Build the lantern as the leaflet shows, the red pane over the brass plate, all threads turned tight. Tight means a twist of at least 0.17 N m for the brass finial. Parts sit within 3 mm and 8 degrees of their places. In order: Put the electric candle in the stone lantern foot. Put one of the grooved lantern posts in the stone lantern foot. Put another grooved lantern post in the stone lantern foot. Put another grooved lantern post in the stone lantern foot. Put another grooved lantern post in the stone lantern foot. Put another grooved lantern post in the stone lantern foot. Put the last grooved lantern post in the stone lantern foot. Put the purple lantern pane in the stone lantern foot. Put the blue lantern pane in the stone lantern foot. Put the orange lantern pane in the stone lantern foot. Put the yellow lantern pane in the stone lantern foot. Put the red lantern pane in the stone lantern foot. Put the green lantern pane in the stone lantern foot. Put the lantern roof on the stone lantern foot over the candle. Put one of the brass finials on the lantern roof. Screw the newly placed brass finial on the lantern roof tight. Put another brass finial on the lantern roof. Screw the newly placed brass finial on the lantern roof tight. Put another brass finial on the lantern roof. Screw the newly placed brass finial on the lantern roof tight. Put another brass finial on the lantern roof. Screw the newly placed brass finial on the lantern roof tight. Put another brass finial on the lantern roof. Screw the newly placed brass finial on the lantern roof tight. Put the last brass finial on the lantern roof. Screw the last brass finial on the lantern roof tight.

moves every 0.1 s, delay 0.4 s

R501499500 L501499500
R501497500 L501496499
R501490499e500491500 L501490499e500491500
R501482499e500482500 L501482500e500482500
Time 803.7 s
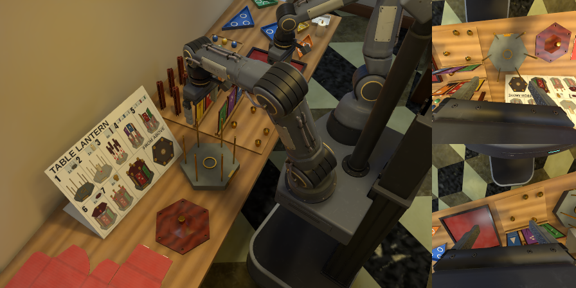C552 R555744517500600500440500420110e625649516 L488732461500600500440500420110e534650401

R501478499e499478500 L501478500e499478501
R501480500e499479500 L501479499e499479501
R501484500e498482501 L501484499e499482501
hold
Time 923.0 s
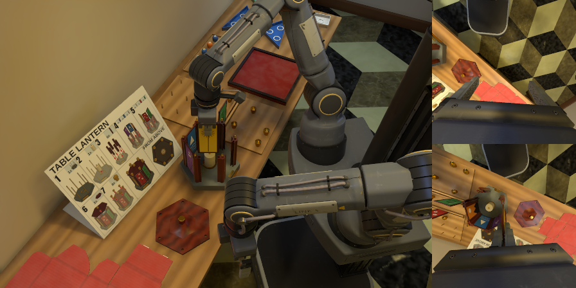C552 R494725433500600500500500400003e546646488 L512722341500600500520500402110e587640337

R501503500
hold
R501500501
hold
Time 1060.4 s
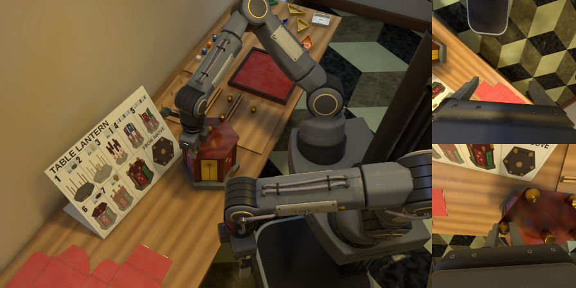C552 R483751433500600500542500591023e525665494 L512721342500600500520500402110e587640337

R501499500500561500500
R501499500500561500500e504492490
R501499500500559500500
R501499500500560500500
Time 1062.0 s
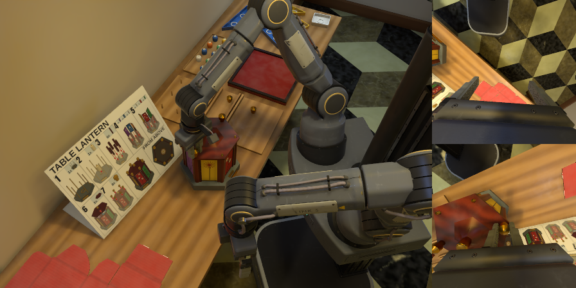C552 R483752433500600500432500427023e535649474 L512721342500600500520500402110e587640337

hold
R501499500500494500510
R501499500500486500507
R501499500500469500500e494504510
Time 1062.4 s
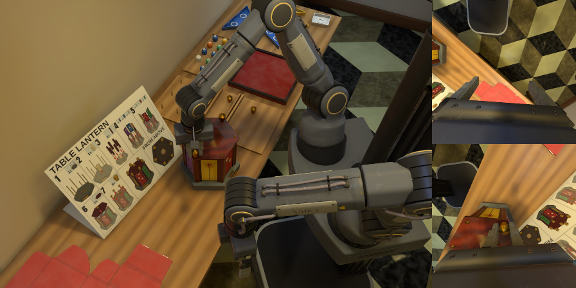C552 R483752433500600500402500482023e536648470 L512721341500600500520500402110e587640337

R501499500500454500500
R501499501500446500500
R501500501500446500500
R501500501500446500500
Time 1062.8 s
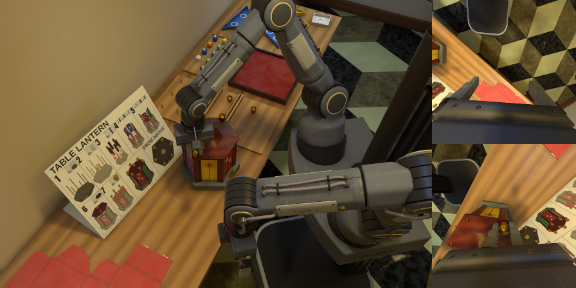C552 R483752433500600500404500473023e536648471 L512721342500600500520500402110e587640337

R501500500500445500500
R501499500500445500500
R501499500500445500500
R501500501500445500500e493509512
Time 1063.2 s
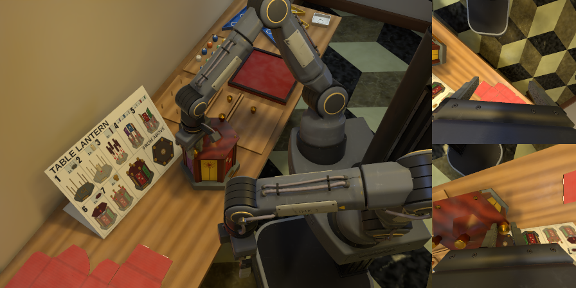C552 R483751433500600500438500421030e534650476 L512722341500600500520500402110e587640337

R501500501500444500500
R501499500500445500500
R501499500500446501500
R501500500500446501500
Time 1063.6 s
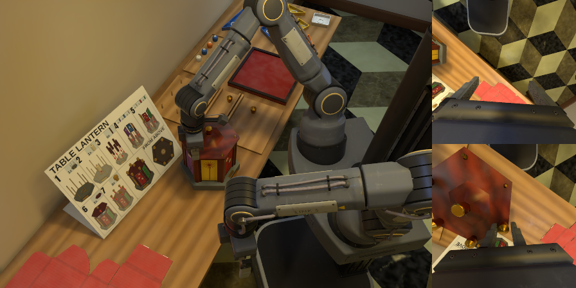C552 R483751433500600500524500403030e532652480 L512721341500600500520500402110e587640337

R501500500500446500500e493511511
R501499500500445500500
R501499501500446500500
R501500501501446500500
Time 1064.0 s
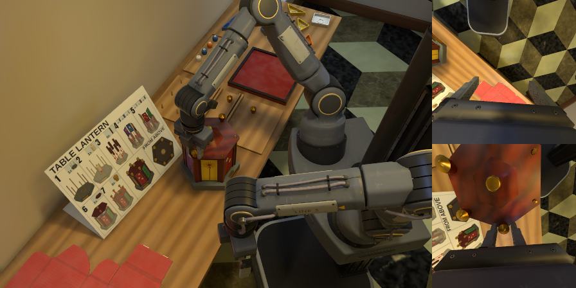C552 R483751433500600500583500444030e529656485 L512721342500600500520500402110e587640337

R501500500500446500500e492512510
R501499500500445500500
R501499500500445501500
R501499500500445500500
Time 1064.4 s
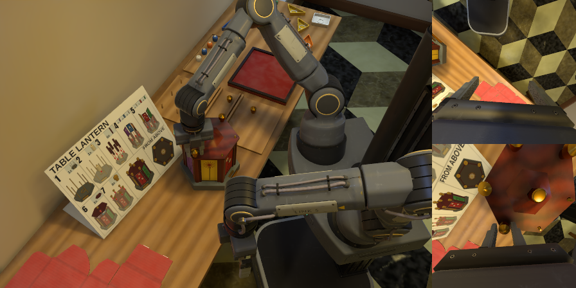C552 R483751433500600500598500521030e527660490 L512722342500600500520500402110e587640337

R501500500500447500500e493515510
R501500501500451500500
R501500501500456500470
R501499500500468500500
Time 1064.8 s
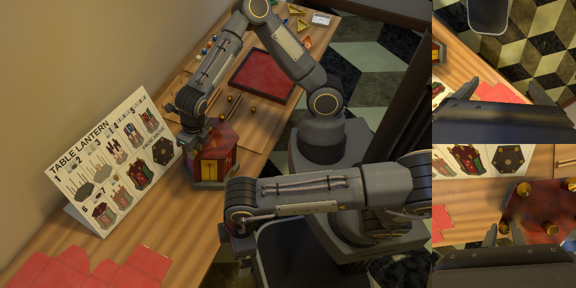C552 R483751433500600500543500590030e524664494 L512721342500600500520500402110e587640337

R501499500500485500500
R501499500500515500500
R501499500500543500500
R501499500500555500500e505489493
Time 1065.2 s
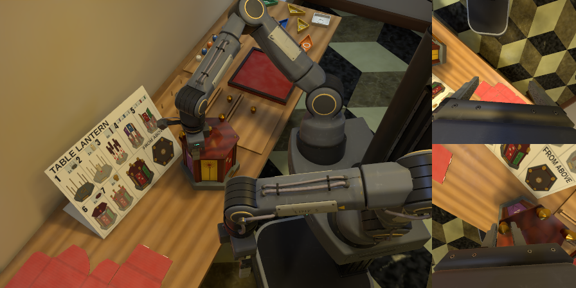C552 R483752434500600500472500596030e522670497 L512721342500600500520500402110e587640337

R501499500500557500500
R501499500500559500500
R501499500500558501500
R501499500500558501500
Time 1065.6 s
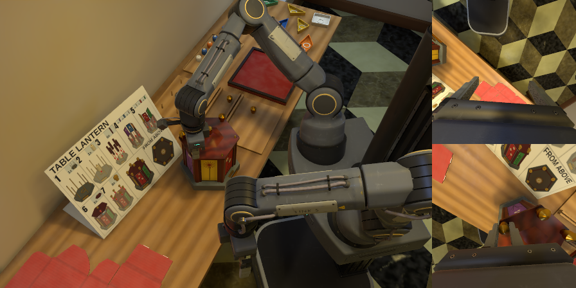C552 R483752433500600500489500599023e523668496 L512721342500600500520500402110e587640337

R501499500500559500500e505491491
R501499500500558500500
R501499500500558500500
R501499500500559500500
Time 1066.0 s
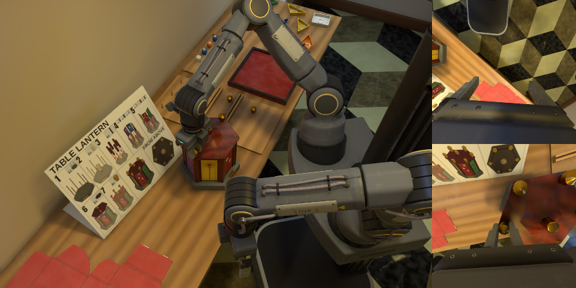C552 R483752433500600500567500574022e525663492 L512721342500600500520500402110e587640337

R501499500500559500500
R501499500500557500500e503493491
R501499500500558500500
R501499500500558500500
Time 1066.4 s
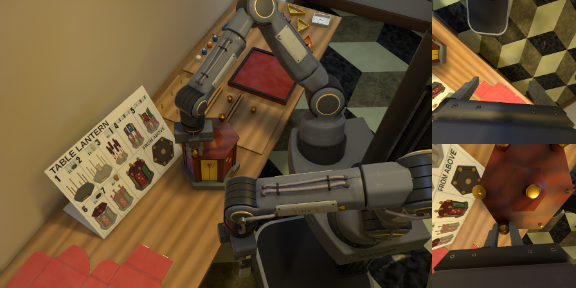C552 R483752434500600500600500498022e528658488 L512721342500600500520500402110e587640337

R501499500500558500500
R501499500500557500500
R501499500500558500500
R501499500500558500500
